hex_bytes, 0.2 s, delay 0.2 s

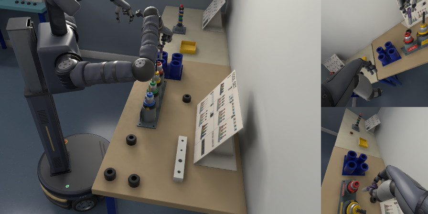R 42 640 1259, 0 100 -1, 67 1 75, 3, tips 15 34 124, 16 59 126, 6 45 63, -10 42 56, -22 41 51. L -184 634 1551, 0 100 0, -100 0 -5, 46, tips 15 -16 124, 24 -77 125, 6 -78 125, -10 -40 66, -21 -39 59. Base. Camera 937, 4 65 76, 100 -6 0

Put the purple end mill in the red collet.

84082F8F4800800800FFF80D8008028008008008008008008008008007F98117F980080080080080080083C800800800800800800800800800800800800800800800800800800
